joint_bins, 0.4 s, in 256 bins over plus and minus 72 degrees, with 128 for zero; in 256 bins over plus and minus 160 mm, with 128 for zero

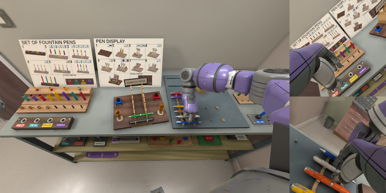R joints 66 57 -82 73 101 -96 -146, 320 -363 37, -5 2 -100, -94 35 5, 17, tips 15 31 125, 24 62 126, 6 63 125, -10 40 66. L joints 96 80 -84 98 98 -53 -15, 472 366 267, 0 0 -100, -86 50 0, 28, tips 15 -25 124, 24 -68 125, 6 -68 125, -10 -40 66. Torso joints 519. Base. Head -21 50. Camera 100 -28 590, 60 -23 -77, -36 -93 0

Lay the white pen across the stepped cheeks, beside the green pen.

128 128 128 128 128 128 128 13 128 129 128 128 124 128 128 125 128 128 128 128 128 128 128 128 128 128 128 75 128 128 128 128 128 128 128 128 128 128 128 128 128 128 128 128 128 128
